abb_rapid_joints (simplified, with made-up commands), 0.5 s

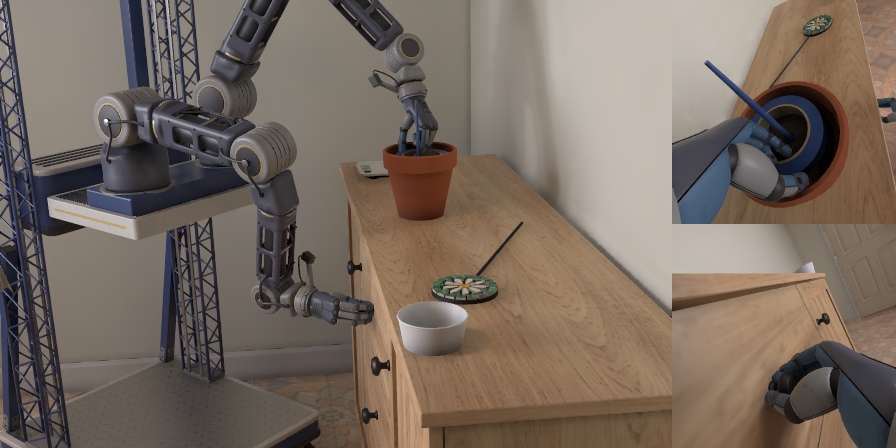R joints -5 91 10 103 -2 -101 71, 716 13 664, 71 69 -14, 71 -70 9, 8, tips 11 28 103, 16 49 103, 2 49 105, -10 47 102. L joints 15 26 -10 112 48 35 -59, 657 240 928, -24 -24 -94, -97 6 23, 14, tips 12 -20 104, 13 -58 105, 5 -37 62, -8 -34 56. Torso joints 488. Camera 1846 -1335 1369, -64 71 -29, 75 66 -4
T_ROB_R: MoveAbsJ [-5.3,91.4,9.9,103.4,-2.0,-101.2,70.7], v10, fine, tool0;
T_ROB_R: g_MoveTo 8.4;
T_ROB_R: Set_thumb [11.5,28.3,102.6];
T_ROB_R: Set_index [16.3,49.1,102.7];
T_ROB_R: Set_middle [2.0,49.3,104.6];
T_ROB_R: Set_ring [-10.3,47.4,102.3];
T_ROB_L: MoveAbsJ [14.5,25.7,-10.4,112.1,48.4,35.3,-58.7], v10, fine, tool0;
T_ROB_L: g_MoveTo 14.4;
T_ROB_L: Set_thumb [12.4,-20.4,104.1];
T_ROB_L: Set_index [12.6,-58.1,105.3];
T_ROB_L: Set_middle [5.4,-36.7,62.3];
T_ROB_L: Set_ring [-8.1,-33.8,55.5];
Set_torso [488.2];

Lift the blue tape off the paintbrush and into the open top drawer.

T_ROB_R: MoveAbsJ [-4.2,91.7,8.8,105.4,-2.9,-103.0,71.6], v30, fine, tool0;
T_ROB_R: g_MoveTo 0.0;
T_ROB_R: Set_thumb [17.9,62.5,83.2];
T_ROB_R: Set_index [17.0,31.8,95.8];
T_ROB_R: Set_middle [3.7,35.5,97.5];
T_ROB_R: Set_ring [-10.3,47.3,102.3];
T_ROB_L: MoveAbsJ [14.9,25.8,-10.4,111.9,48.7,36.3,-58.4], v10, fine, tool0;
T_ROB_L: g_MoveTo 8.1;
T_ROB_L: Set_thumb [12.4,-24.4,104.1];
T_ROB_L: Set_index [12.6,-53.1,105.3];
T_ROB_L: Set_middle [5.3,-36.7,61.6];
T_ROB_L: Set_ring [-8.1,-33.8,54.7];
